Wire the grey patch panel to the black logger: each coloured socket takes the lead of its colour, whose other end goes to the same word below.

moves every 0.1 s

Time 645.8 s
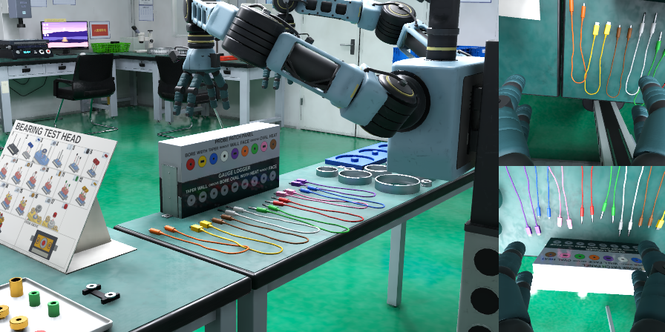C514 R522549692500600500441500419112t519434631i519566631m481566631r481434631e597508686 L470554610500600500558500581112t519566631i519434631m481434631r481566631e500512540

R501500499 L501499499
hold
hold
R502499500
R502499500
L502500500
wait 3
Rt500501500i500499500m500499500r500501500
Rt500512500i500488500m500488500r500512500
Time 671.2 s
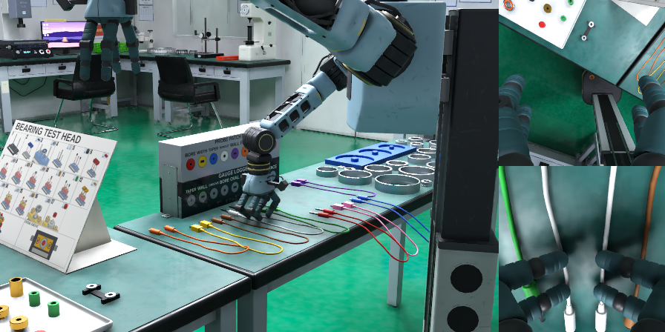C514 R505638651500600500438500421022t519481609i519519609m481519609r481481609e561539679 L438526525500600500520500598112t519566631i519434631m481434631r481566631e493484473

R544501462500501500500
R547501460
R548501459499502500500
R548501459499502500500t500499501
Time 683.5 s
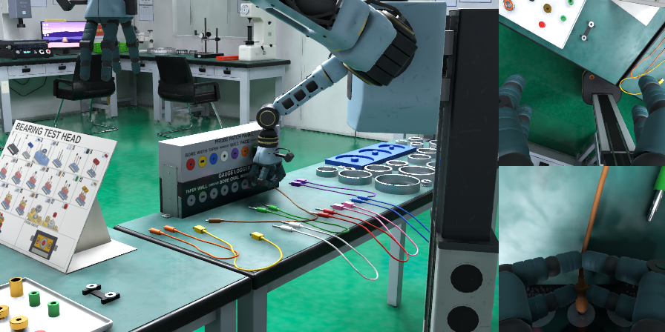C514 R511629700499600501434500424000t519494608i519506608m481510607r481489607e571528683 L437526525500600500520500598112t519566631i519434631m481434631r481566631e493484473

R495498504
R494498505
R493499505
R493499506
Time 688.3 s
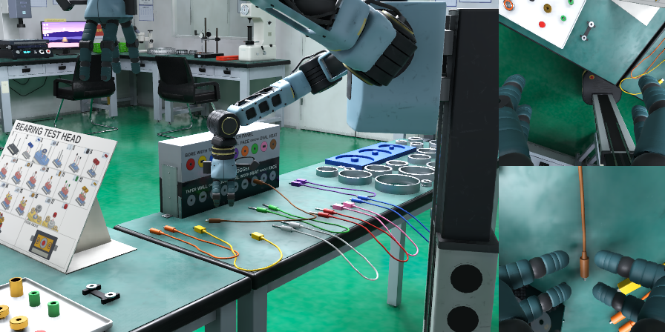C514 R481626645500600500502500400021t519482609i519519609m481518609r481482609e546541673 L437526525500600500520500598112t519566631i519434631m481434631r481566631e493484473

hold
hold
R501512498500500499500
R501525497500499498500
R502533496
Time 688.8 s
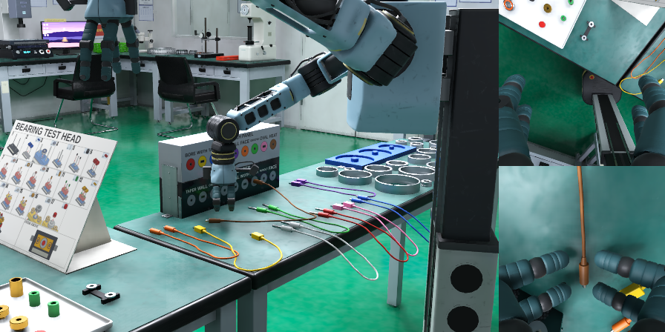C514 R481630644502600500503500400021t519482609i519519609m481518609r481482609e545542672 L438526525500600500520500598112t519566631i519434631m481434631r481566631e493484473

R501531497500499499500t500505500i500495500m500495500r500505500
R501524498
R501517499t500505500i500495500m500495500r500505500
Rt500505500i500495500m500495500r500505500
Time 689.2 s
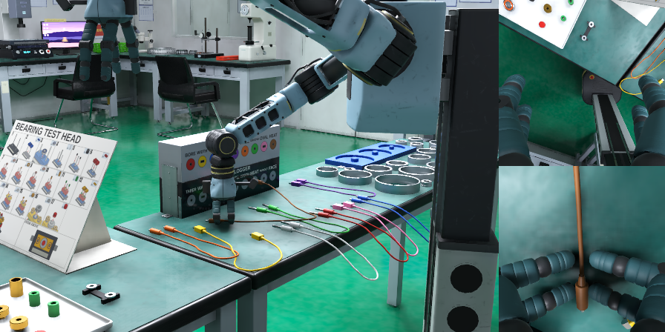C514 R481638644502600500503500400011t519487609i519514609m481513609r481487609e543546669 L437526525500600500520500598112t519566631i519434631m481434631r481566631e493484473

R501504500t500505500i500495500m500495500r500505500
Rt500505500i500495500m500501500r500499500
R501503500500500499500t500505500i500495500m500501500r500499500
Rt500505500i500495500
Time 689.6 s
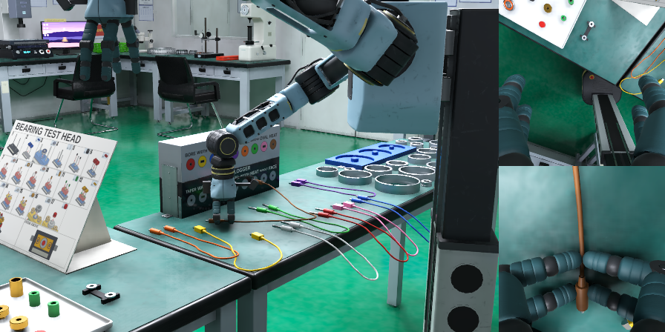C514 R481638644502600500503500400000t519493609i519508609m481513608r481487608e543547669 L438526525500600500520500598112t519566631i519434631m481434631r481566631e493484473

Rt500505500i500495500
Rt500503500i500495500
Rt500503498i500495497m500496499r500504499
Rt500507494i500488491m500489493r500511493
Rt500511489i500483484m500483486r500517486
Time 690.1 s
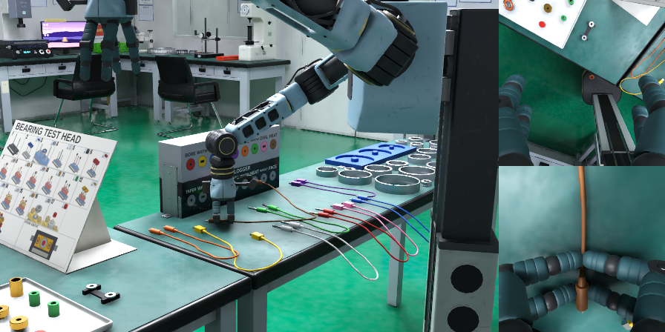C514 R481638644503600500503500400000t519494609i519508609m481512608r481488608e543547669 L438526525500600500520500598112t519566631i519434631m481434631r481566631e493484473

Rt500512489i500482483m500483486r500517486
R502502500
hold
hold
R502490500
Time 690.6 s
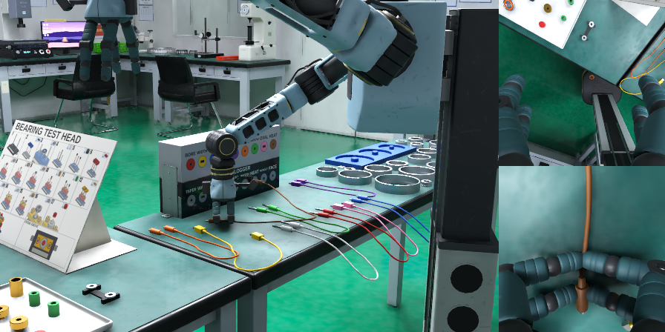C514 R481639644503600500503500400000t519495608i519507608m481511607r481489607e543547669 L437526525500600500520500598112t519566631i519434631m481434631r481566631e493484473

R501477500
R500457500500502500500
R501443500500505500500e507476515
R501434499500508500500e508473516
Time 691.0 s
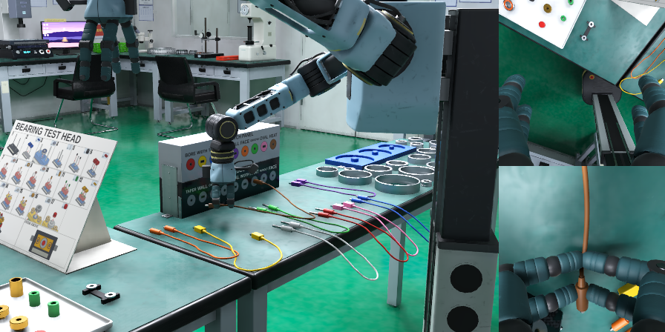C514 R481625644502600500500500400000t519495608i519507608m481511607r481489607e545542672 L437526525500600500520500598112t519566631i519434631m481434631r481566631e493484473

R502431500500511500500e509473515
R507432506500512500500e515473516
R513436514500513500500
R525452528500514500500
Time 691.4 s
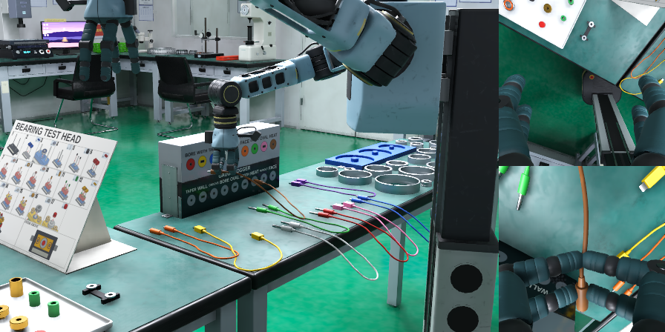C514 R484604646501600500487500401000t519495608i519507608m481511607r481489607e550533678 L437526525500600500520500598112t519566631i519434631m481434631r481566631e493484473

R536469539500515500500
R544484547500516500500
R548493551500516500500
R547497553500516500500
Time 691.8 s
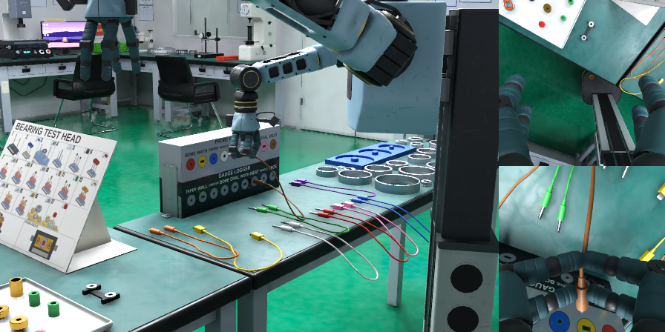C514 R497598662500600499469499405000t519495608i519507608m481511607r481489607e566525683 L438526525500600500520500598112t519566631i519434631m481434631r481566631e493484473

R547499553501516500500
R545500554501516500500
R543500555501515501500
R540499557501515501500
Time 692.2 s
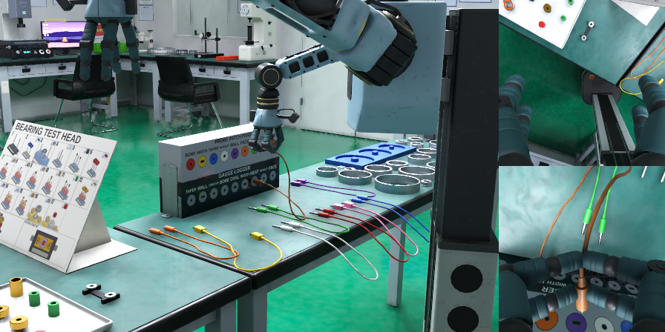C514 R512598680499600500453499412000t519495608i519507608m481511607r481489607e582516683 L437526525500600500520500598112t519566631i519434631m481434631r481566631e493484473

R538499559501514501500
R537499560501514500500
R536500560501513500500
R532503558501511500500e511497497
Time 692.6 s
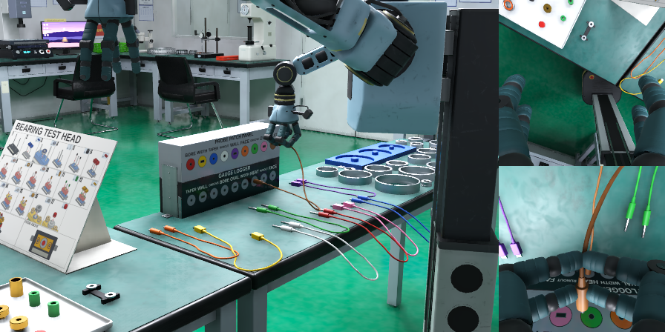C514 R524598700499600500440499420000t519495608i519507608m481511607r481489607e591510681 L438526525500600500520500598112t519566631i519434631m481434631r481566631e492484473

R526507554501509500500
R515514543501506500500
R504518530
R498516516
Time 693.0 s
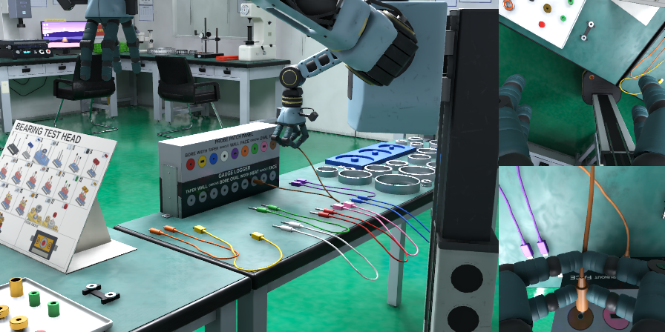C514 R529603714499600500434499424000t519495608i519507608m481511607r481489607e590512681 L438526526500600500520500598112t519566631i519434631m481434631r481566631e492484473

hold
hold
hold
Ri500483485
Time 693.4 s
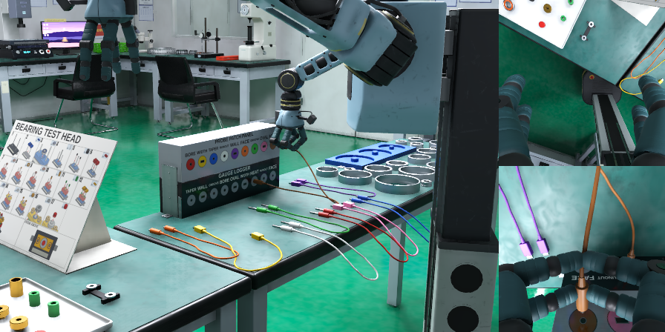C514 R528605715499600501434500424000t519495608i519507608m481511607r481489607e588513682 L438526525500600500520500598112t519566631i519434631m481434631r481566631e493484473

hold
hold
hold
R500498498
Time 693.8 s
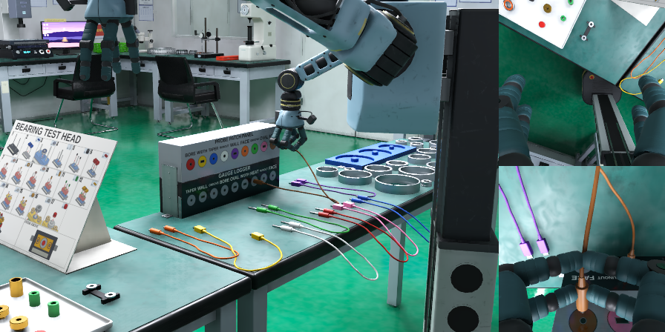C514 R528605715499600501434500424000t519495608i519507608m481511607r481489607e588513682 L437526526500600500520500598112t519566631i519434631m481434631r481566631e493484473

hold
R500498498
hold
hold
R500499500
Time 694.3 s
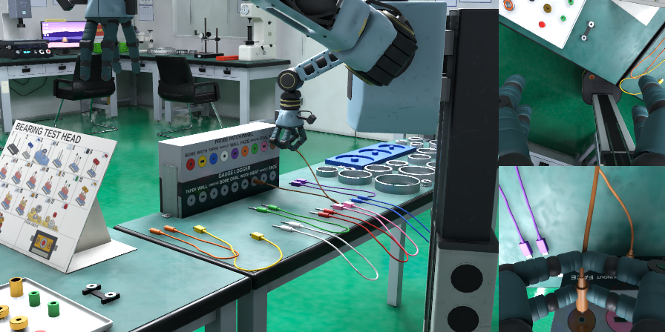C514 R528604715499600501434500424000t519495608i519507608m481511607r481489607e588513682 L437526525500600500520500598112t519566631i519434631m481434631r481566631e493484473

R498498501499501500500
R497498503
R496498503
R495498504
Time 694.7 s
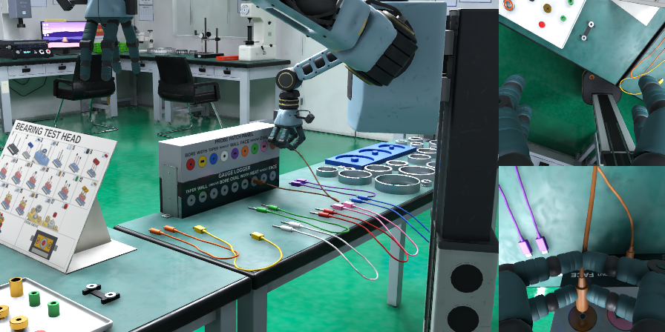C514 R527604716499600500434499425000t519495608i519507608m481511607r481489607e587514682 L437526525500600500520500598112t519566631i519434631m481434631r481566631e492484473

R495499504
R495499504
R495499504
R495498504
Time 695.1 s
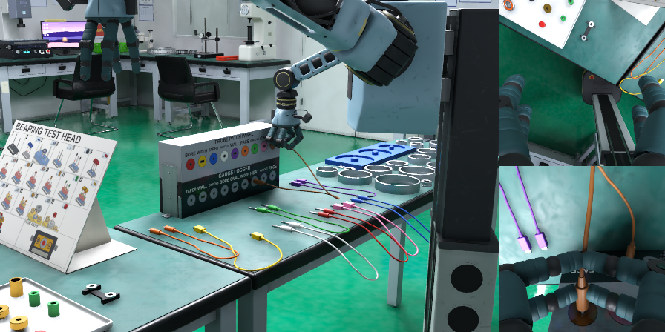C514 R525604717499600500434499425000t519495608i519507608m481511607r481489607e585515683 L438526525500600500520500598112t519566631i519434631m481434631r481566631e493484473

R494499504
R494499505
R493500506
R492499507
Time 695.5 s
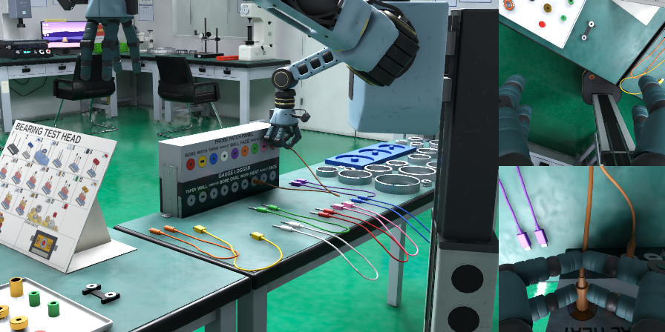C514 R524604718499600500434499425000t519495608i519507608m481511607r481489607e584516683 L438526525500600500520500598112t519566631i519434631m481434631r481566631e492484474

R492500506
R492499506
R492500507
hold
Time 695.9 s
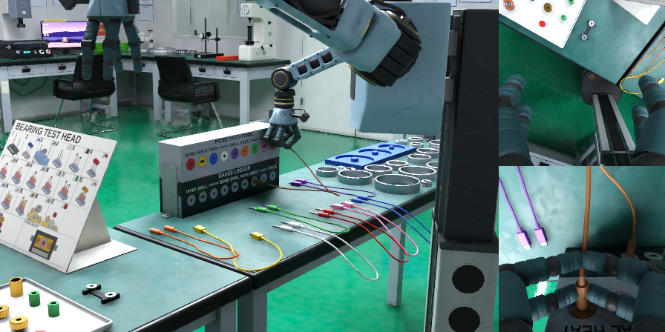C514 R523604719499600500434500425000t519495608i519506608m481511607r481490607e583517683 L438525525500600500521500598112t519566631i519434631m481434631r481566631e492484474

R498501502
hold
R498501501
hold
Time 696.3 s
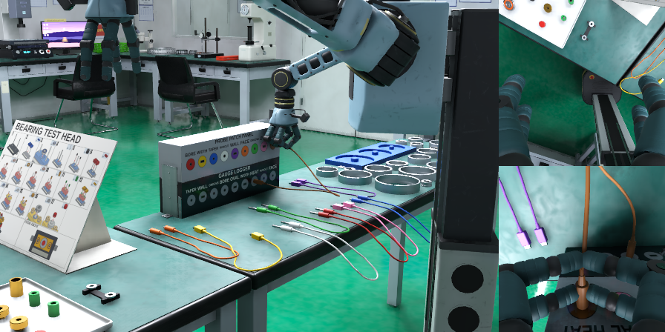C514 R524604719499600501434500425000t519495608i519506608m481511607r481490607e583516683 L438526525500600500520500598112t519566631i519434631m481434631r481566631e492484474

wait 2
R497500501t500511491r500515488
R498500501t500506494i500489490m500489491r500511492
Rt500496498i500500497m500498498r500502498
Rt500489501i500509501m500505502r500495502
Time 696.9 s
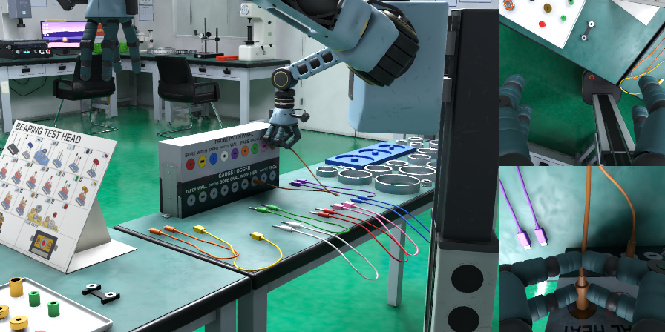C514 R524604718499600501434500425000t519493607i519507607m481512608r481489607e583516683 L438526525500600500520500598112t519566631i519434631m481434631r481566631e492484474

Rt500488501i500511501m500506501r500494502
R500498498t500491502i500510502m500506502r500494503
R503486491t500497501i500505501m500503501r500495502
R504473482t500498500i500503500m500503500r500497500
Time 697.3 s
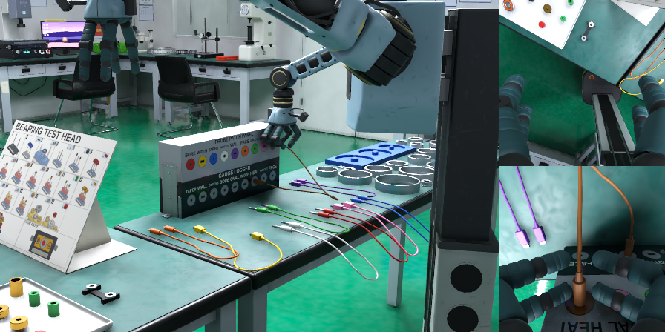C514 R523602718499600500434499425018t519483609i519517609m481517609r481482610e584516683 L437526526500600500520500598112t519566631i519434631m481434631r481566631e492484473

R502470464i500502500
R499477446t500499500m500501500
R495490434
R494501429499499499500
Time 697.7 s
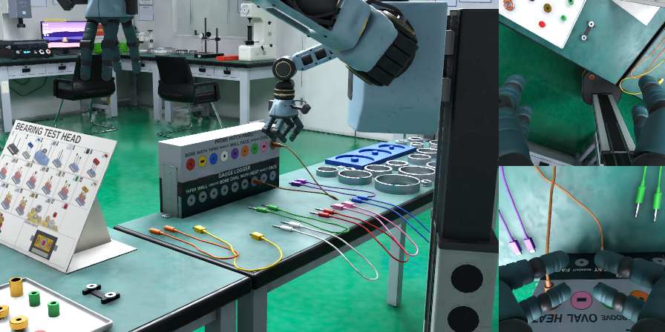C514 R522595701499600501434500425021t519482609i519519609m481519609r481481609e590511681 L438526525500600500520500598112t519566631i519434631m481434631r481566631e493484473

R494513429
R495523431
R495533435
R496541440499500499500
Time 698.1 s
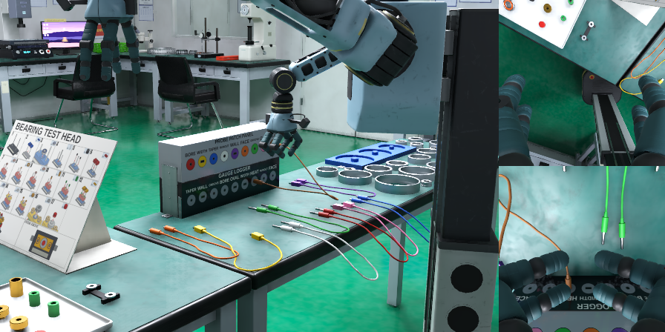C514 R520603680500600501434501425021t519482609i519519609m481519609r481481609e589512682 L438526525500600500520500598112t519566631i519434631m481434631r481566631e492484473

R496549452
R497553464
R499551479499500500500
R501543489
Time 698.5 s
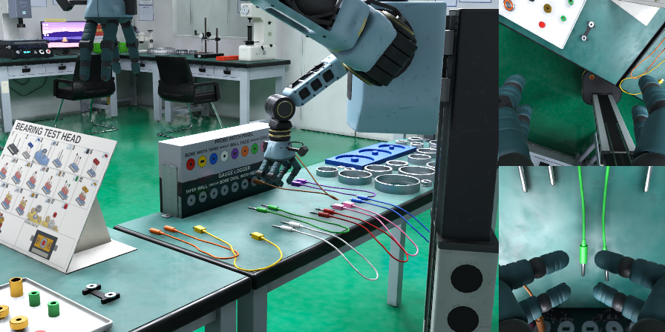C514 R519621668501600500434501425021t519482609i519519609m481519609r481481609e580520683 L437526525500600500520500598112t519566631i519434631m481434631r481566631e493484473

R502527495
R502513498
hold
hold
hold
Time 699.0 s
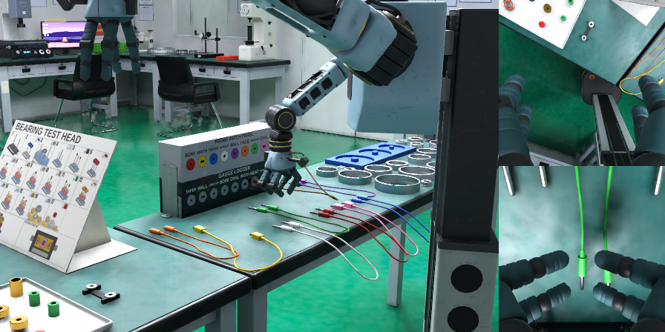C514 R519626668501600500434500425021t519482609i519519609m481519609r481481609e577523683 L438526525500600500520500598112t519566631i519434631m481434631r481566631e493484473

R501512498499501500500
R502524497499502499500
R502532497
R502531498499501499500t500505500i500495500m500495500r500505500
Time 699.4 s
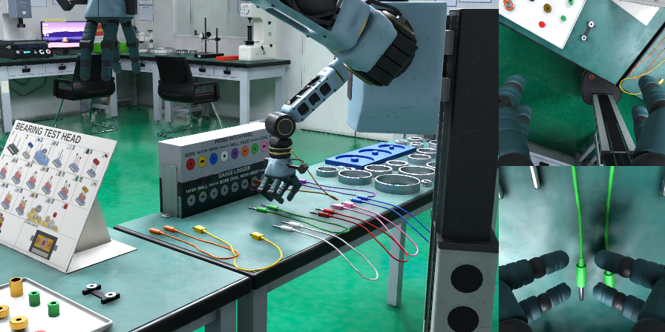C514 R519632667502600499433500426021t519482609i519519609m481519609r481481609e575527683 L437526525500600500520500598112t519566631i519434631m481434631r481566631e493484473

R501524498
R501517499t500505500i500495500m500495500r500505500
R501509499t500505500i500495500m500495500r500505500
R501504499t500505500i500495500m500495500r500505500
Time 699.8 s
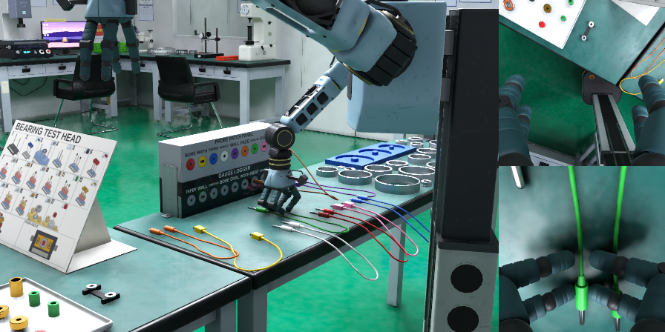C514 R519638667502600498433500426010t519488609i519513609m481513608r481487608e572530682 L438526525500600500520500598112t519566631i519434631m481434631r481566631e493484473

Rt500505500i500495500m500501501r500499501
R501503499500500500500t500505500i500495500
Rt500505500i500495500
Rt500505500i500495500
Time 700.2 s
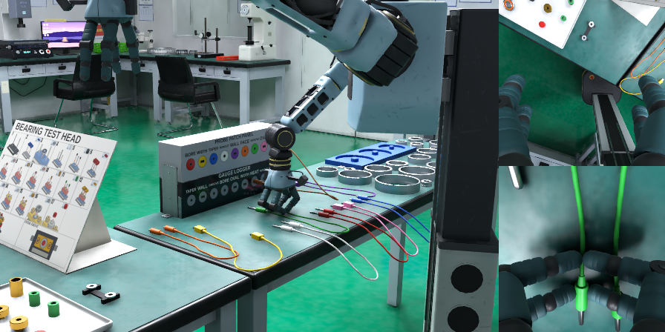C514 R519638667501600498433500426000t519493609i519508609m481513608r481487608e572531682 L437526525500600500520500598112t519566631i519434631m481434631r481566631e492484473

Rt500503500i500495500
Rt500502498i500496497m500496498r500504498
Rt500507494i500489491m500489493r500511493
Rt500511490i500483485m500483487r500517487
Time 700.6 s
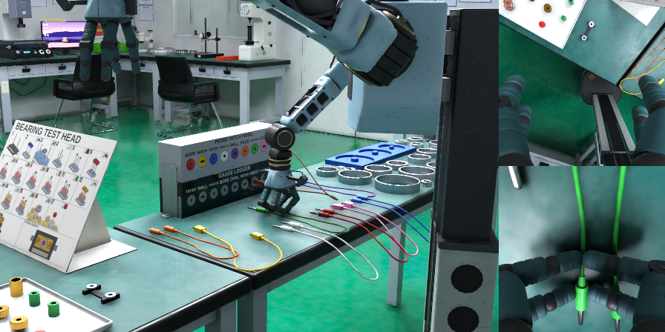C514 R519638667502600498433500426000t519494609i519507609m481512608r481488608e572531682 L437526525500600500520500598112t519566631i519434631m481434631r481566631e492484473

Rt500512490i500482484m500483487r500517487
hold
Ri500483485
hold
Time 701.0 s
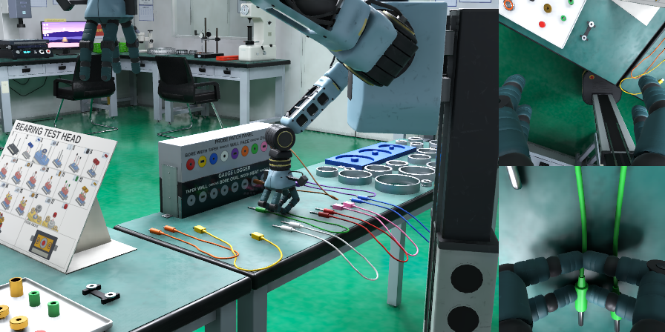C514 R519639667502600498433500426000t519495608i519506608m481510607r481489607e572531682 L438526525500600500520500598112t519566631i519434631m481434631r481566631e492484473

R501496500
R501486500
R501471500
R500455500
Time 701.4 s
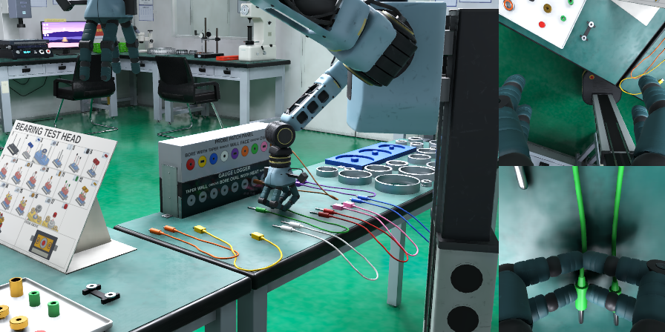C514 R519635667502600498433500426000t519495608i519506608m481510607r481489607e574529683 L437526526500600500520500598112t519566631i519434631m481434631r481566631e493484473

R501444501501499501500m500484487
R501438504501498501500
R501438513501498501500
R502443525501498501500
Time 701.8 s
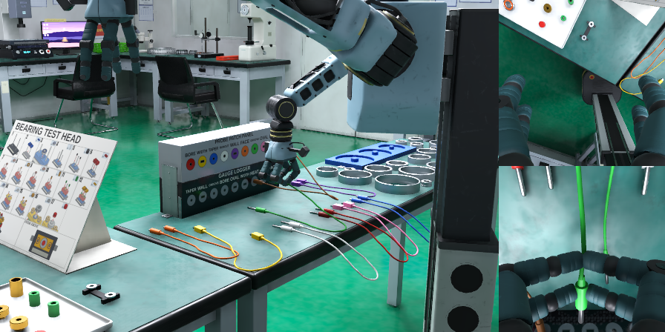C514 R519616669500600499434500425000t519495608i519506608m481510607r481489607e581519683 L438526525500600500520500598112t519566631i519434631m481434631r481566631e493484473

R502449537501498501500e524478496
R503455547501497501500e522484496
R501466551
R498481551501498501500
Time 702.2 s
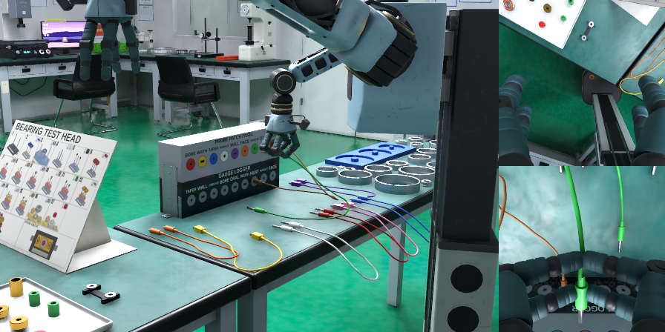C514 R520601683499600500436500423000t519495608i519506608m481510607r481489607e589512682 L437525525500600500520500598112t519566631i519434631m481434631r481566631e492484473

R495499542
R492514530
R493518516
R496513507
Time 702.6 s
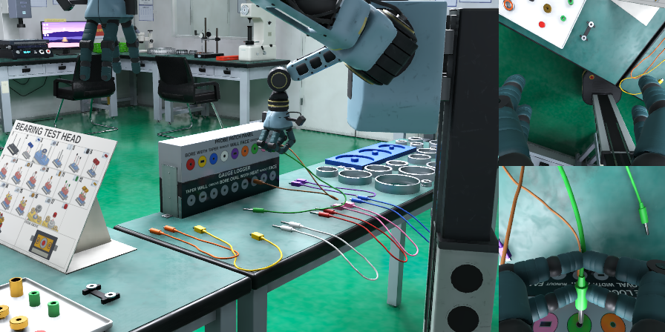C514 R517603694499600500437499422000t519495608i519506608m481510607r481489607e586514682 L437526526500600500520500598112t519566631i519434631m481434631r481566631e492483473

hold
hold
hold
hold
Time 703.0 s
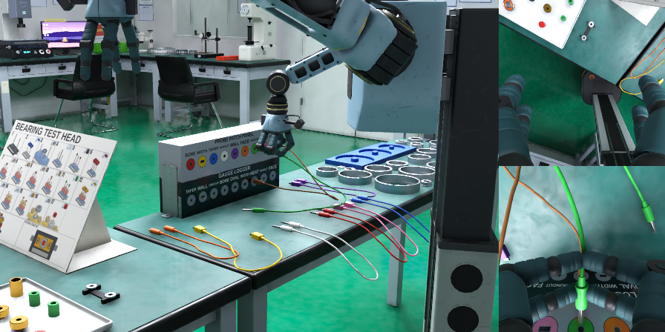C514 R517605695499600501437500422000t519495608i519506608m481510607r481489607e585514683 L438526525500600500520500598112t519566631i519434631m481434631r481566631e493483473

R500500499
R499499499
R498498500
R497497501
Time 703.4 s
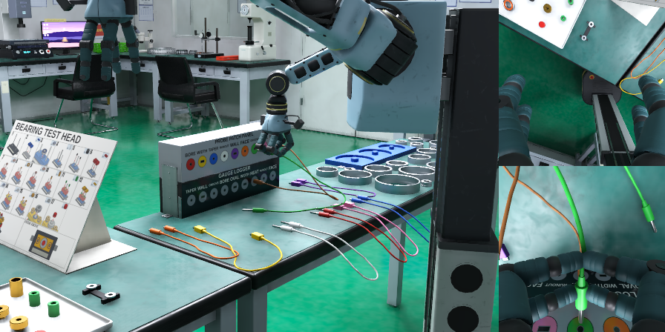C514 R517605695499600501437500422000t519495608i519506608m481510607r481489607e585515683 L437526525500600500520500598112t519566631i519434631m481434631r481566631e492483473

R496497502
R495498503
R495498504
R495499504
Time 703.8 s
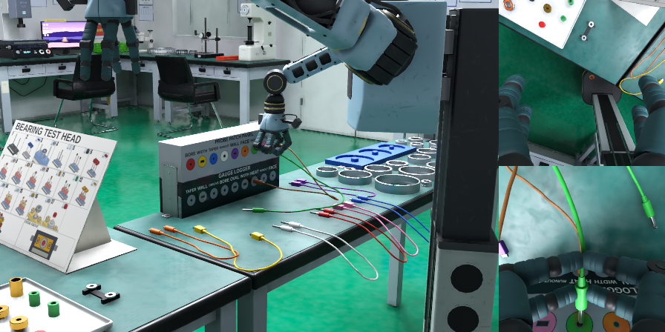C514 R515604696499600501437500423000t519495608i519506608m481510607r481489607e584515683 L437526525500600500520500598112t519566631i519434631m481434631r481566631e492483473

R495499504
R495499504
R495499504
R495499504
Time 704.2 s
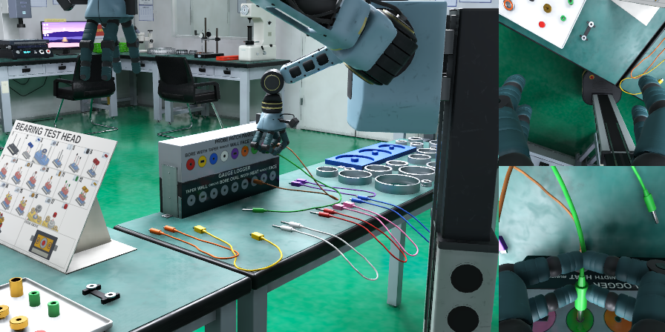C514 R513604698499600501437500423000t519496608i519506608m481510607r481489607e582516683 L438526525500600500520500598112t519566631i519434631m481434631r481566631e492483473

R495499504
R494499504
R493499505
R493500505
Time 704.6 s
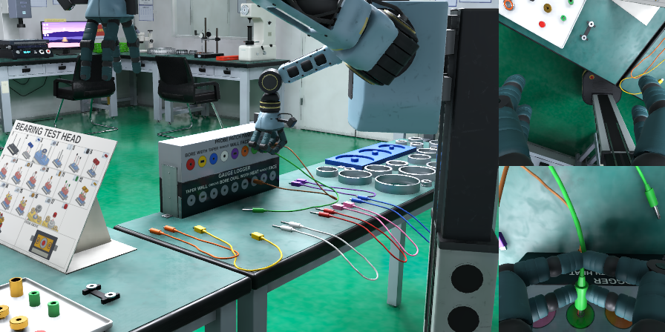C514 R512604700498600501437500423000t519496608i519506608m481510607r481489607e580517683 L438526525500600500520500598112t519566631i519434631m481434631r481566631e492483473

R494500505
R493499505
R492499506
R491500507
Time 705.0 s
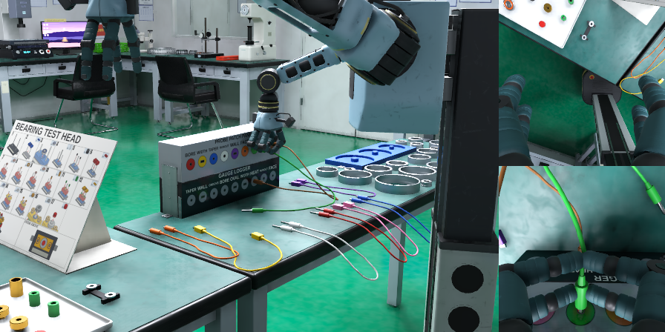C514 R511604700499600501437500423000t519496608i519506608m481510607r481489607e579518683 L438525525500600500520500598112t519566631i519434631m481434631r481566631e492484473

R490500508
R491500507
R492499506
R492500506
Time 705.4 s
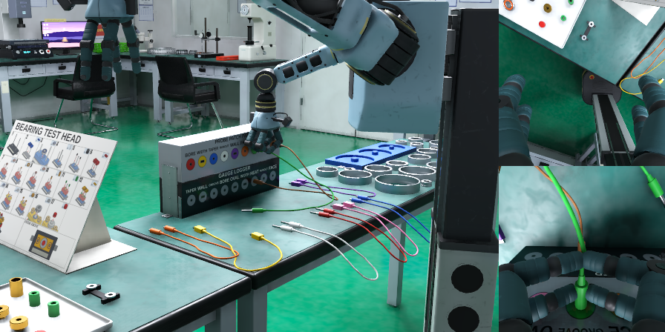C514 R509604702498600501437500423000t519496608i519506608m481510607r481489608e578519684 L438526525500600500520500598112t519566631i519434631m481434631r481566631e492484474

R492500506
R492500506
R498501501
hold
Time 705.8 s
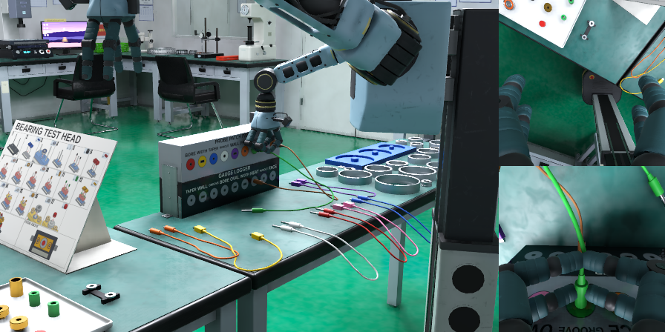C514 R509604702498600502437500423000t519496608i519506608m481510607r481489608e577519684 L438525525500600500520500598112t519566631i519434631m481434631r481566631e492484474

hold
hold
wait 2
R497500501t500510491m500485487
R498500501t500504495i500491491m500491492r500510492
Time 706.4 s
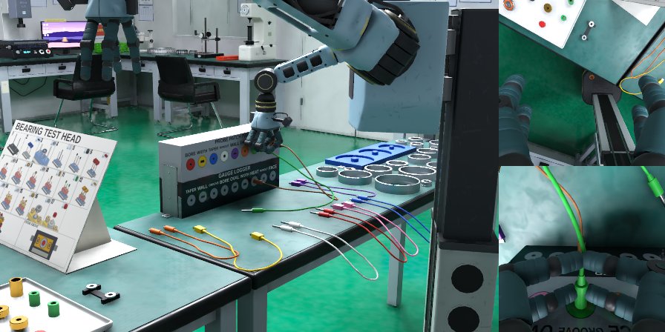C514 R509604702498600501437500423000t519496608i519506608m481510607r481489608e578519684 L438526525500600500520500598112t519566631i519434631m481434631r481566631e492484474

Rt500494500i500503498m500500499r500501499
Rt500488502i500510501m500506502r500495502
R499500500t500488502i500511502m500507502r500495502
R500498498i500509502m500507502r500495502
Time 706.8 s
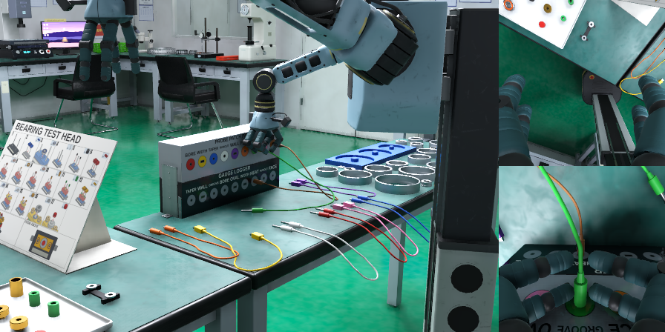C514 R508604702498600501437500423015t519484609i519515609m481515609r481484609e578519684 L437526525500600500520500598112t519566631i519434631m481434631r481566631e492484473

R503486492t500497500i500504501m500503501r500497501
R505474483500499500500t500498500i500503500m500503500r500497500
R505473465500493500500m500501500
R504482449499486499500r500499500
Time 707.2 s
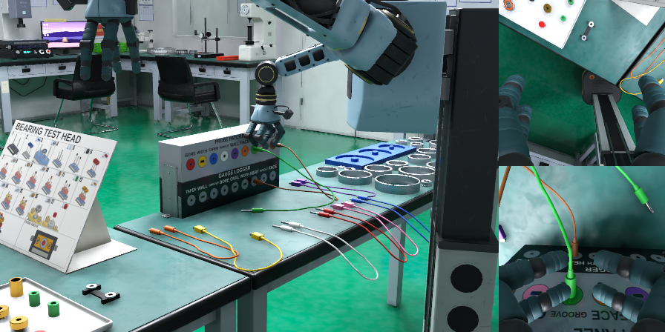C514 R509597696498600501440500420021t519481609i519518609m481518609r481481610e581516683 L438526525500600500520500598112t519566631i519434631m481434631r481566631e493483473

R502493440499480499500
R500501439499477499500r500501500
R500509442499476499500
R501517448499476499500
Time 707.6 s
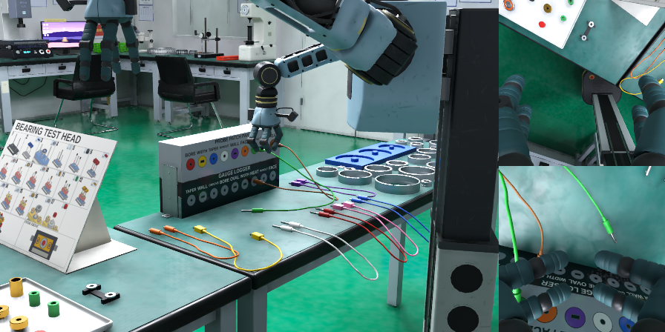C514 R509598677499600501462500408021t519481609i519519609m481518609r481482610e582516683 L437526525500600500520500598112t519566631i519434631m481434631r481566631e492483473

R502530458499476499500
R501541470499476499500
R501551482499477499500
R501555491499479500500
